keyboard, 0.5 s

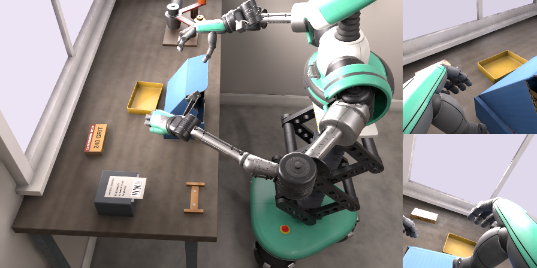R -20 756 1024, -42 88 -21, -90 -38 21, 70, tips 15 4 124, 21 89 125, 4 90 125, -12 90 121, -27 88 109. L -109 945 894, 8 83 55, 93 14 -34, 70, tips 15 -5 124, 21 -89 125, 4 -89 125, -13 -90 122, -27 -89 109. Base. Camera 1905, 1 75 66, 100 -1 0

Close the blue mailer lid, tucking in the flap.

R> a4 f8 s28 i7 q5 l3 x1 L> a9 f4 w5 k6 e9 l1 x1
